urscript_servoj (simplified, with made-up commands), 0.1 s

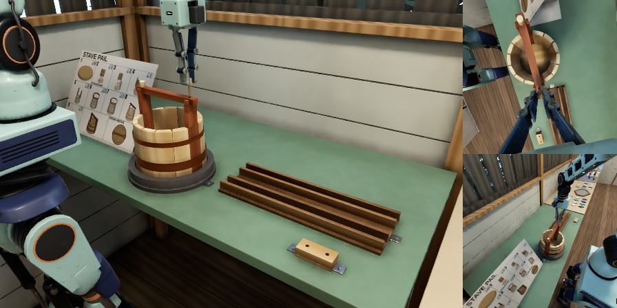R joints -15 11 -49 119 10 53 49, 366 -191 300, 1 -1 -100, 100 3 1, 14. Torso joints 436. Base. Camera -306 -837 545, 71 54 -45, 60 -80 -1
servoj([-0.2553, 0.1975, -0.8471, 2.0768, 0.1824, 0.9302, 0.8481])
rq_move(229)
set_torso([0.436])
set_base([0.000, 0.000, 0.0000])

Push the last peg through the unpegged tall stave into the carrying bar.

servoj([-0.2480, 0.2092, -0.8424, 2.0857, 0.1945, 0.9143, 0.8366])
rq_move(254)
